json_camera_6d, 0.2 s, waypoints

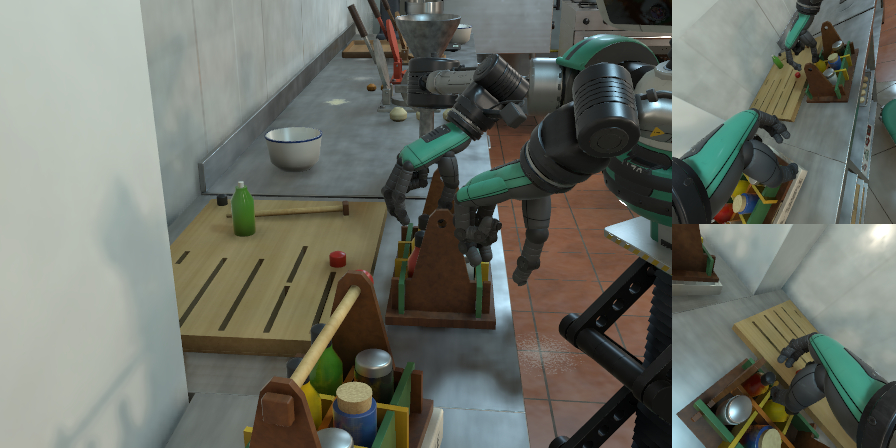R 126 -14 1111, -5 93 36, -98 2 -17, 39, tips 15 21 124, 24 74 125, 6 75 125, -10 41 60, -22 40 54. L 175 41 803, -1 91 42, 59 35 -73, 40, tips 15 -19 124, 24 -75 126, 7 -75 125, -10 -41 66, -21 -39 59. Base. Camera 549, -3 -93 -36
{"right": {"position": [0.126, -0.014, 1.111], "rotation": [0.168, 0.358, -0.919, -0.985, 0.016, -0.174], "gripper": 0.039, "thumb": [0.015, 0.021, 0.124], "index": [0.024, 0.074, 0.125], "middle": [0.006, 0.075, 0.125], "ring": [-0.010, 0.041, 0.060], "little": [-0.022, 0.040, 0.054]}, "left": {"position": [0.175, 0.041, 0.803], "rotation": [0.805, -0.240, 0.542, 0.592, 0.347, -0.727], "gripper": 0.040, "thumb": [0.015, -0.019, 0.124], "index": [0.024, -0.075, 0.126], "middle": [0.007, -0.075, 0.125], "ring": [-0.010, -0.041, 0.066], "little": [-0.021, -0.039, 0.059]}, "base": [0.000, 0.000, 0.000]}

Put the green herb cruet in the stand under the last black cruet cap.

{"right": {"position": [0.094, -0.039, 1.140], "rotation": [0.169, 0.387, -0.907, -0.984, 0.021, -0.175], "gripper": 0.042, "thumb": [0.015, 0.018, 0.125], "index": [0.024, 0.075, 0.125], "middle": [0.006, 0.076, 0.125], "ring": [-0.011, 0.041, 0.064], "little": [-0.022, 0.040, 0.057]}, "left": {"position": [0.175, 0.040, 0.804], "rotation": [0.805, -0.240, 0.542, 0.592, 0.346, -0.727], "gripper": 0.040, "thumb": [0.015, -0.019, 0.124], "index": [0.024, -0.074, 0.125], "middle": [0.007, -0.075, 0.125], "ring": [-0.010, -0.041, 0.066], "little": [-0.021, -0.039, 0.059]}, "base": [0.000, 0.000, 0.000]}
